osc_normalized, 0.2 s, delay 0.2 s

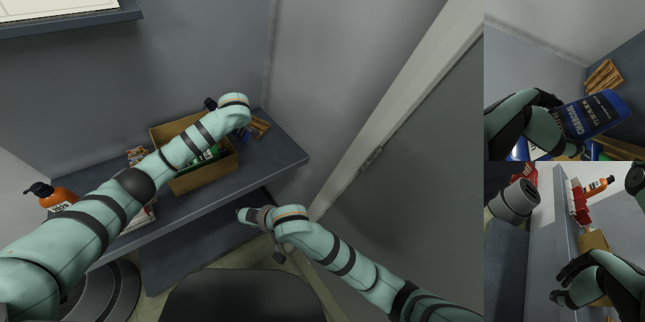R 322 -15 860, 32 -7 -94, 29 96 3, 15, tips 12 26 104, 18 53 105, 4 53 105. L 616 53 988, 23 31 -92, -97 18 -18, 52, tips 13 -8 105, 18 -72 106, 3 -72 105. Base. Head 1 48. Camera 109 1 1420, 62 1 -79, 2 -100 0

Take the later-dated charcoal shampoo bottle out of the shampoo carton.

[0.000, 0.000, 0.000, 0.000, 0.000, 0.000, 0.63, 0.000, 0.000, 0.000, 0.000, 0.000, 0.000, 0.000, 0.000, 0.000, 0.008, -0.098, -0.074, 0.310, -0.037, -0.179, 0.07, 0.000, 0.000, 0.000, 0.000, 0.000, 0.000, 0.000, 0.000, 0.000, 0.000, 0.000, 0.000, 0.000, 0.000]
